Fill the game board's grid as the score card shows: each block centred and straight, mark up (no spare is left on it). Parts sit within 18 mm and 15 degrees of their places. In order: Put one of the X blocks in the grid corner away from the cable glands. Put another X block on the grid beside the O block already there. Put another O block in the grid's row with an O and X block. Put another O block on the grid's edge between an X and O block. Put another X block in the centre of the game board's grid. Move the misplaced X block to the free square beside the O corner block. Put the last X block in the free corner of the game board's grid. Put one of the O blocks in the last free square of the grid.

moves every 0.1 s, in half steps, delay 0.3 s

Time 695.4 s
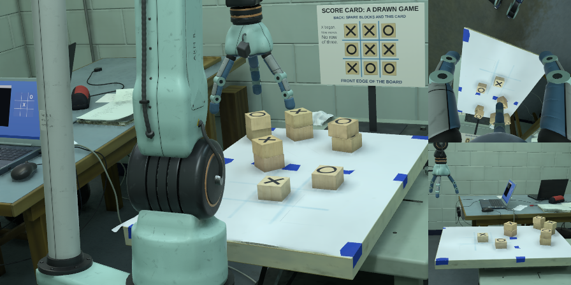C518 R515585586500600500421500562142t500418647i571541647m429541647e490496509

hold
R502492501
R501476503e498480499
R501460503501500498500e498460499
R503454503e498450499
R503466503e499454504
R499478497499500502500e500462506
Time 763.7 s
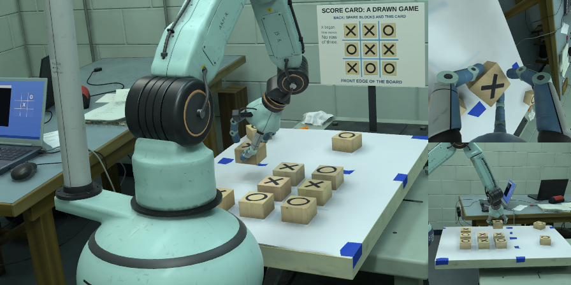C518 R510638679450577541508458590053t500461647i520511643m465522646e516517614

R499542497
R501540498
R501534498
R500524500
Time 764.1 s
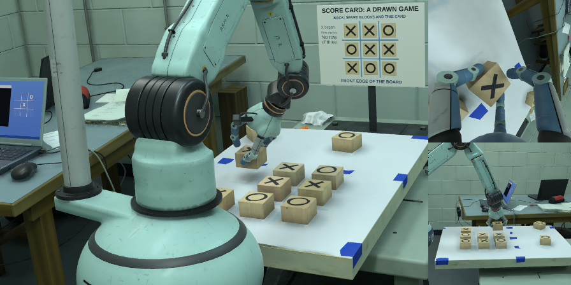C518 R510642678450577541508458590053t500461647i520511643m465522646e517520616

R500514500
R500506500
hold
hold
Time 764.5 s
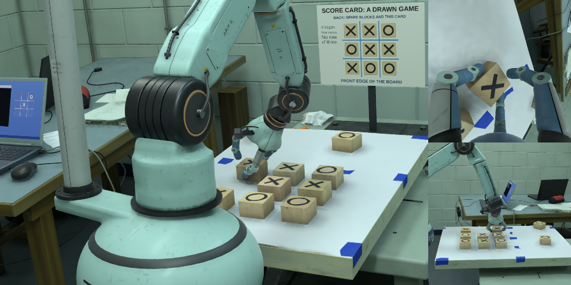C518 R510649678450577541508458590053t500461647i520511643m465522646e520525619

Rt500506499m506493499
Rt500499500m500499500
Rt500498500i502501500m498501500
Rt500496500i504502500m496501500
Rt500490500i516509502m491504500
Rt500487500i520512503m489505500
Rt500493500i517510503m494502500
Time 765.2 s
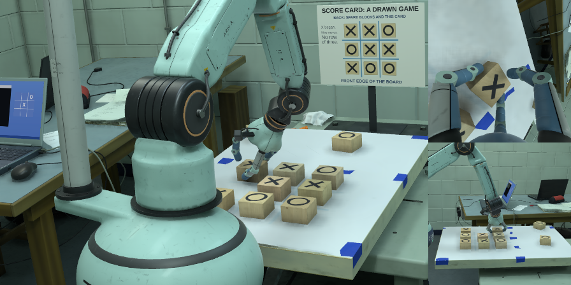C518 R510650678451577541508458590057t500459647i521512643m463524647e520525620

Ri510506501m500499500
Rt500501500i505503500m502498500
Rt500501500i503502500
R500494500
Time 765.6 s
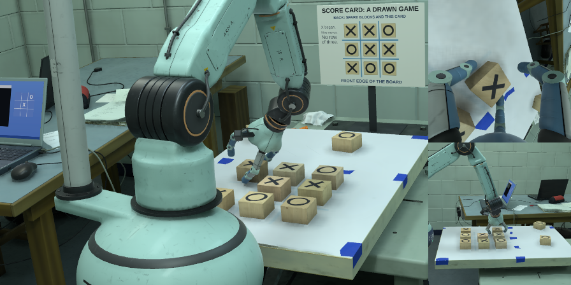C518 R510650678450577541508458590086t500448647i540523646m454528647e520526620

R500482500
R500462500
R499442502
R504440525498508499500
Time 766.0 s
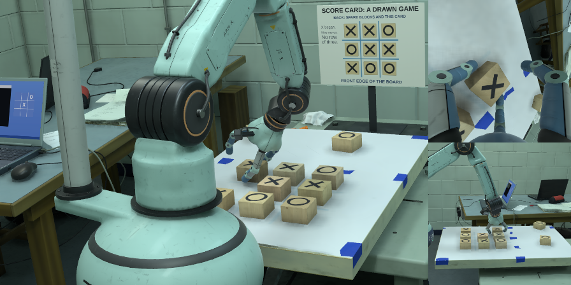C518 R510649678450577541508458590086t500449647i544525646m455526647e520525619

R508454565498520499500
R511472591498528499500
R512484600498530499500
R513492603498530499500
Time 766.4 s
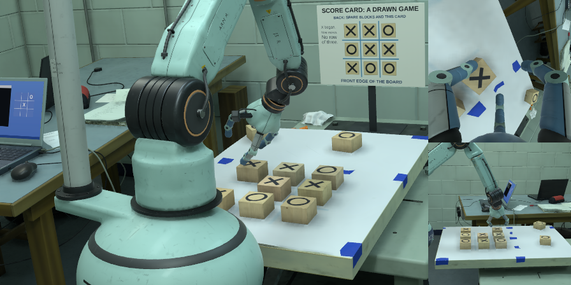C518 R511638682453577542512458590086t500449647i544525646m456526647e516518615

R514496601498530499500
R513498603497532501500
R513500603498532499500
R513502603500530500500
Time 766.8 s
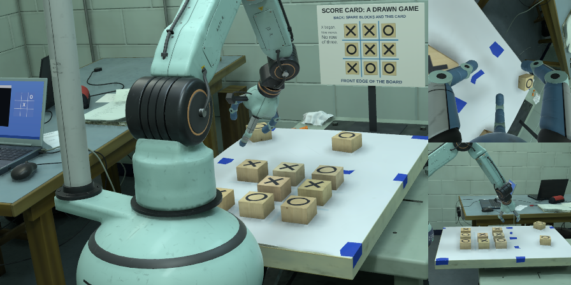C518 R514634705463579550532461586086t500449647i544525646m456526647e512521620

R513502603500530500500
R512504605500532500500
R511508602500532500500
R511510596500528500500
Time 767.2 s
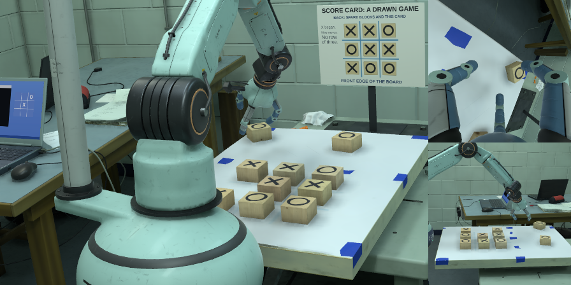C518 R517634727474580555551463578086t500449647i544525646m456526647e509530629

R510512583500524500500
R509512563500520500500
R506508543500514500500
R504506525502508501500
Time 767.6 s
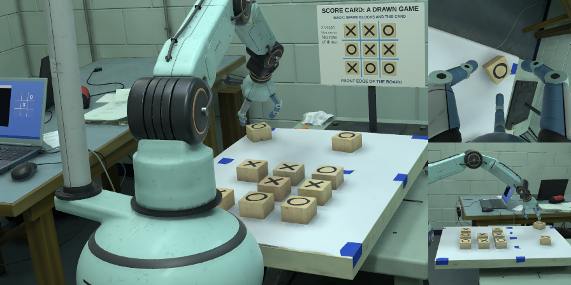C518 R520636748486581557566465566086t500449647i544525646m456526647e506545638

hold
hold
R500500500
hold
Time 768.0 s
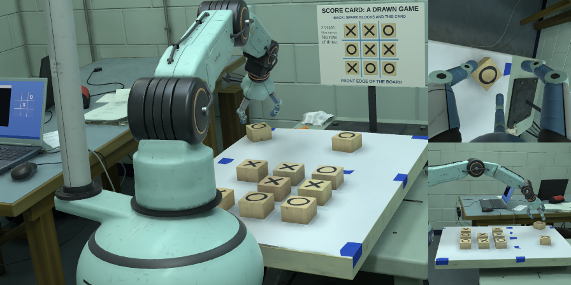C518 R521637756491581558572465560086t500449647i544525646m456526647e504557642

R499502504
R498504510
R498516516
R500534517
R500544513501498498500
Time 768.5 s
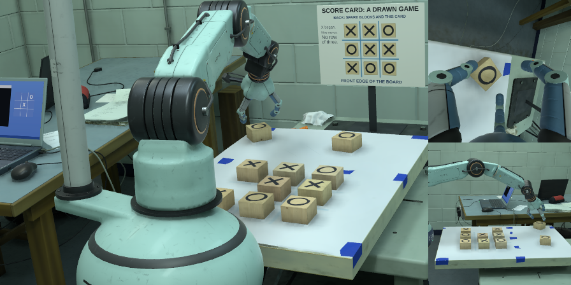C518 R521637757491581558572465560086t500449647i544525646m456526647e504557642

R500542506
R499534502500500500500
R500524500
R501514498
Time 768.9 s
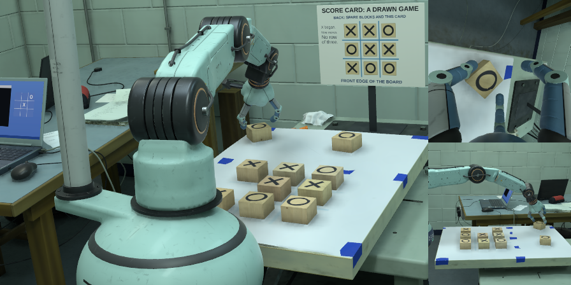C518 R521644760491581558572465560086t500449647i544525646m456526647e504567644

hold
hold
hold
Rt500512500i490494500m510494500
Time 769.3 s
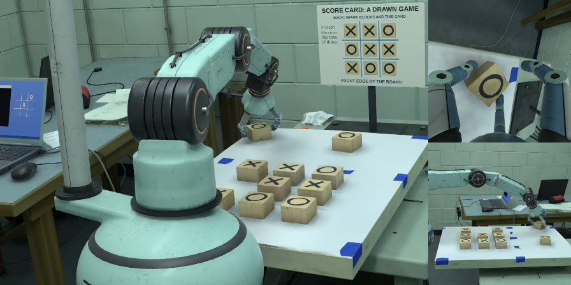C518 R521649760491581558572465560086t500449647i544525646m456526647e504572645

hold
Rt500512500i490494500m510494500
Rt500505500i490494500m507496500
Rt500503499i498499499m503497499
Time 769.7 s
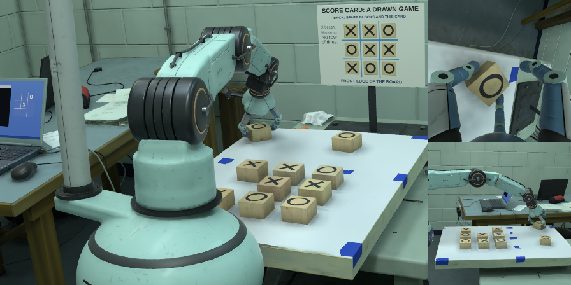C518 R521649760491581558572465560075t500455647i539523647m460523647e504571645

Rt500507498i495497498m508493497
Rt500511497i491495497m513490496
Rt500512497i491495497m513489496
R500494500t500514497i492495498m514487496
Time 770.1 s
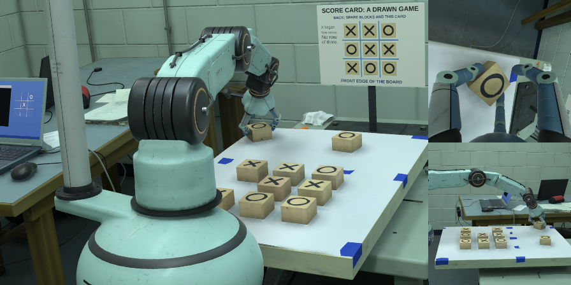C518 R521649760491581558572465560063t500459647i530517646m464522647e504571645

R500482500m512486496
R498464493500496500500m512485496
R497446480500488500500i499500500
R493442455500484500500
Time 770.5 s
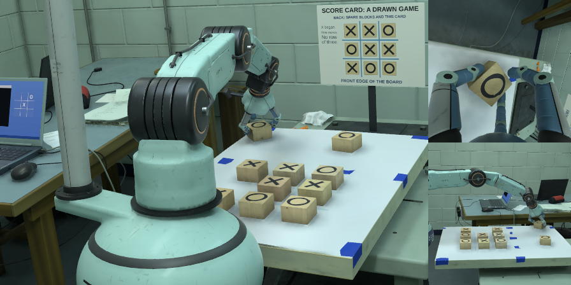C518 R521648760491581558572465560053t500461646i521512643m467524646e504571645

R487452427500480500500m511484496
R481468408500478500500
R482486399497478501500
R482496399497478501500m510483496
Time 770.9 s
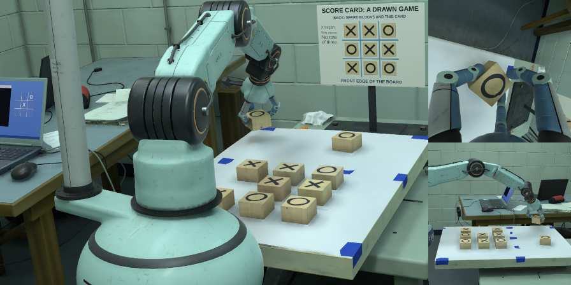C518 R520638753486580558566464566052t500461646i519511643m467524646e505557642

R480500399497476501500
R481500397497476501500
R480500399497478501500
R478502398497478501500
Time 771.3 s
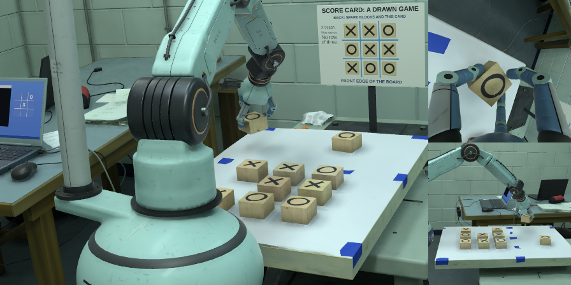C518 R515635731476580555554464576052t500461646i519511643m467523646e506535633

R479502396497476501500
R480500399498476499500
R480500399498476499500m510483496
R478502398497476501500
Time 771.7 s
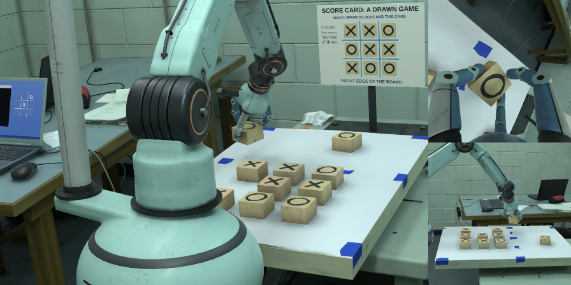C518 R510635709468580550541464584052t500461647i519511643m467523646e508523624

R479502401497478501500
R480502399497476501500
R480502399497476501500
R482506410497480501500
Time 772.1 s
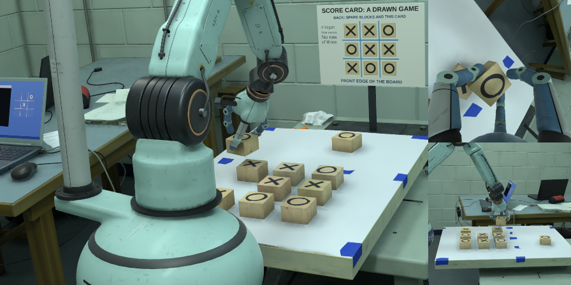C518 R505635687460580544526464590052t500461647i519511643m466522646e509515616

R483512419499482502500
R487514442499484502500
R493512461498490499500
R495508479498494499500
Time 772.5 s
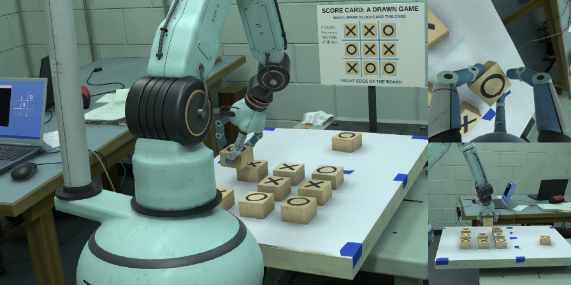C518 R501636666454580537512464593052t500461647i519511643m466522646e510509609

R497502490
Rm510483496
hold
hold
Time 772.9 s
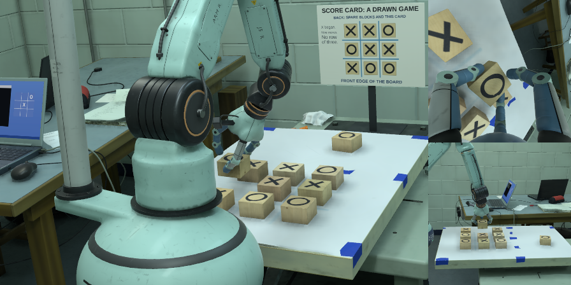C518 R499638658451580534506464593052t500461647i519511643m466522646e511509607

R501510498
R501520498
R501534498
R501544498
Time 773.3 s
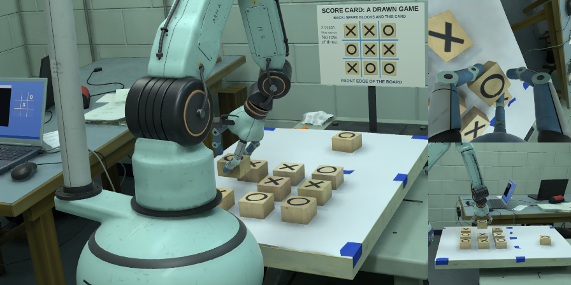C518 R499638658451581533505465593053t500461647i519511643m465522647e511509607

R501540498
R500532500
R500524500
R500514500
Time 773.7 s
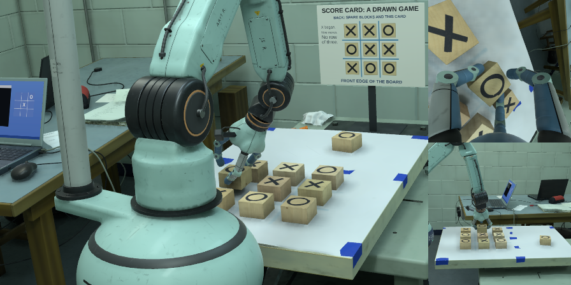C518 R499646657451580533506465593053t500461647i519511643m465522647e514514612

R500506500
hold
hold
Rt500510498m509487497
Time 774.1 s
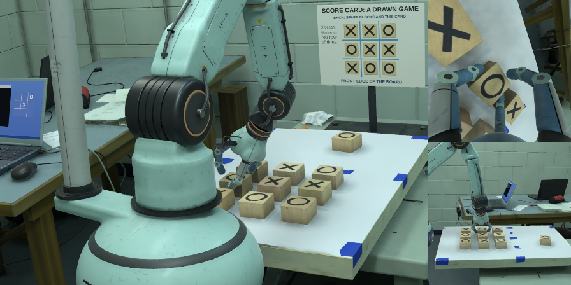C518 R499650657451580533506465593052t500461647i519511643m465522647e516517615

Rt500503499m503496499
Rt500499500i501501500m499500500
Rt500497500i503502500m497501500
Rt500495500i505503500m496502500
Rt500489500i518510503m490504500
Rt500492500i518510503m493502500
Rt500497500i515508502m498499500
